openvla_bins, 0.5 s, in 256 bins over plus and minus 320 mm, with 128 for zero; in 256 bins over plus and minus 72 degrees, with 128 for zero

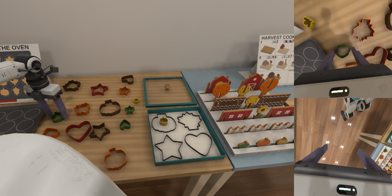R 431 252 19, 0 76 64, -27 -62 74, 128. L -425 77 686, 0 77 64, 98 12 -14, 74. Base. Head 40 40. Camera 529, 0 -77 -64

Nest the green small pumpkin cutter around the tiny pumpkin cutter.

128 128 128 128 128 128 255 128 130 130 128 128 128 147 128 128 128 128 128
